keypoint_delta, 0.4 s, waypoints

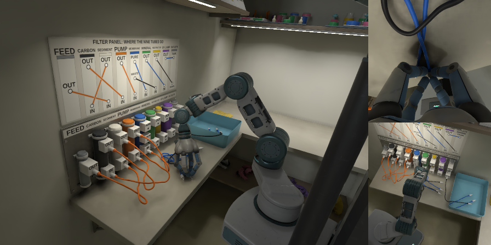R 73 599 806, 19 91 -37, 93 -29 -24, 13, tips 0 -19 155, 17 0 155, 0 13 154, -14 0 154. Base. Camera 1472, 3 40 92, 100 -8 0

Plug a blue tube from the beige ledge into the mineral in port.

R500498500498502500506498497t500500500i502500500m500504501r498500500 B500500500
